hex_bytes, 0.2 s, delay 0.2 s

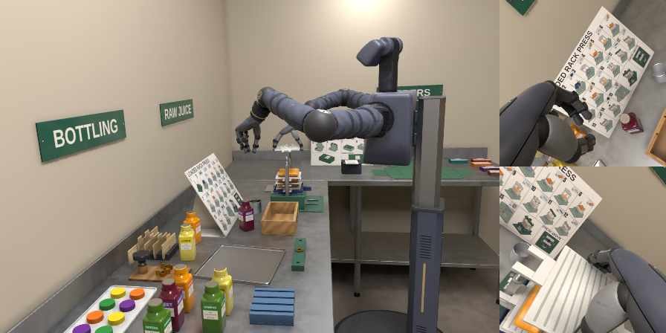R 166 319 1845, -4 100 3, -98 -5 19, 96, tips 15 -19 119, 21 109 122, 4 106 125, -12 108 120, -28 107 100. L -8 248 1467, 0 100 -1, 75 0 -66, 20, tips 14 -29 124, 24 -64 125, 6 -64 125, -10 -41 66, -22 -40 59. Base. Camera 1414, -1 21 98, 100 5 0

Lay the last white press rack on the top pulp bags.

8057F59137F77F47E50007F0805806811809802800800800800800800800800800800800800800800800CC9800800800800800800800800800800800800800800800800800800
